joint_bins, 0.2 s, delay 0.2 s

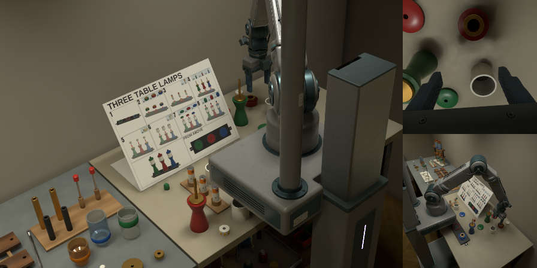R joints 35 45 3 104 -3 31 -30, 484 -270 894, -1 1 -100, -1 -100 -1, 76. Torso joints 607. Base. Camera -784 909 1899, 67 -47 -57, -62 -78 -7

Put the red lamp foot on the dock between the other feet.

126 142 128 115 128 127 130 177 128 128 128 128
